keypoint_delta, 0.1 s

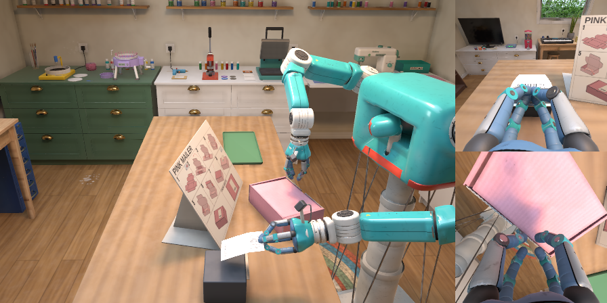R 247 644 1153, 0 100 -1, -41 1 91, 22, tips 0 -18 123, 17 0 124, 0 17 123, -18 0 124. L 95 616 759, -98 20 -1, -15 -69 71, 0, tips 0 6 122, 6 0 123, 0 -5 122, -5 0 123. Base. Camera 773, 0 43 90, 100 -1 0

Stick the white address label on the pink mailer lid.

R500500500502500496498500504t500500500i501500500m500500500r500500501 L500499499499501500499501500t500480485i467500469m500533469r533500469 B500500500
